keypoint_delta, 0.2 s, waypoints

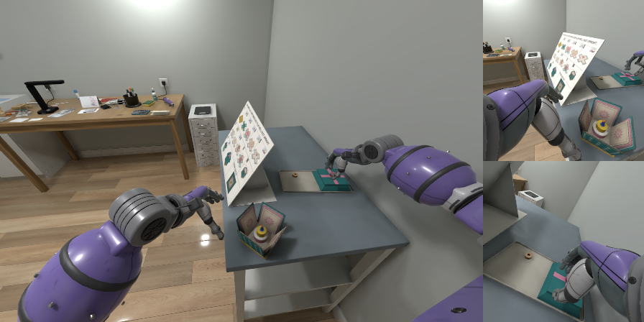R 354 443 526, -11 99 8, 5 -8 100, 41, tips 15 18 124, 23 75 125, 6 75 125, -10 40 66. L -59 396 291, 52 85 6, 12 0 -99, 96, tips 15 12 123, 21 -105 124, 4 -106 126, -13 -107 122. Base. Camera 542, 0 60 80, 100 0 0

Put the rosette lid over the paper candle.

R525500547524498479522506488t500500500i500500500m501501500r501500500 L500499500500500500500501500t500500500i500500500m500500500r500501500 B500500500
